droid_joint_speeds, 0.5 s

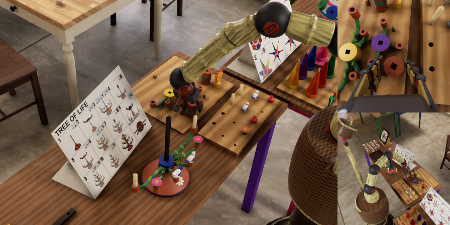R joints -29 35 38 71 -38 50 132, 626 185 59, 14 -47 -87, -96 -28 0, 56. Torso joints 272. Base. Camera -284 1311 1387, 49 -53 -69, -71 -71 4

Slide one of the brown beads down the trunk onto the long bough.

[0.00, 0.00, 0.00, 0.00, 0.00, 0.00, 0.00, 0.74, 0.000, 0.000, 0.000, 0.000]
